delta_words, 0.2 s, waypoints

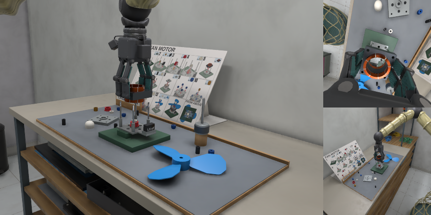R -73 168 821, 0 100 0, 71 0 71, 71. Camera 326, 1 26 97, 100 -3 0

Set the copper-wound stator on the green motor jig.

R down 14 tipaway 0 close 9
